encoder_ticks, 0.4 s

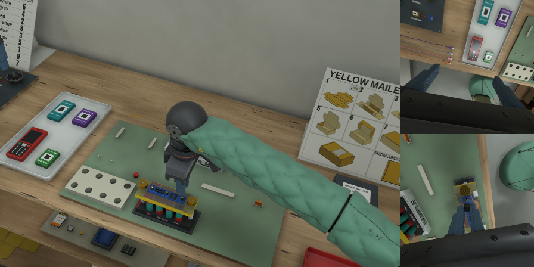R joints 104 41 -92 114 -77 93 -16, 678 -104 954, 0 0 -100, -100 2 0, 13. L joints 103 62 -75 94 99 -115 35, 748 477 1112, 0 0 -100, 0 -100 0, 110. Torso joints 480. Camera 122 -286 1689, 70 19 -69, 33 -94 7
3236,2518,1006,3346,1169,3101,1867,13,3225,2749,1190,3113,3170,735,2445,110,480

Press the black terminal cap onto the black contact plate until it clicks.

3230,2519,998,3350,1161,3092,1868,0,3225,2748,1190,3114,3170,734,2445,110,480
